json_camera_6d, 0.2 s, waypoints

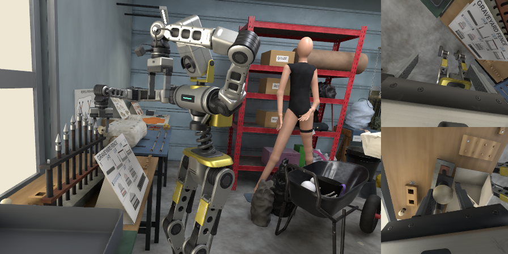R -471 19 1253, -7 98 18, 90 -1 44, 46. L -115 -120 849, -7 98 17, -55 -18 82, 110. Base. Camera 541, 7 -98 -17
{"right": {"position": [-0.471, 0.019, 1.253], "rotation": [-0.432, -0.190, 0.882, 0.899, -0.013, 0.438], "gripper": 0.046}, "left": {"position": [-0.115, -0.120, 0.849], "rotation": [-0.834, 0.037, -0.551, -0.548, -0.182, 0.817], "gripper": 0.110}, "base": [0.000, 0.000, 0.000]}

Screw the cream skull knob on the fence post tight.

{"right": {"position": [-0.472, 0.019, 1.252], "rotation": [-0.777, -0.166, 0.607, 0.625, -0.092, 0.775], "gripper": 0.045}, "left": {"position": [-0.115, -0.120, 0.849], "rotation": [-0.834, 0.037, -0.551, -0.548, -0.182, 0.817], "gripper": 0.110}, "base": [0.000, 0.000, 0.000]}
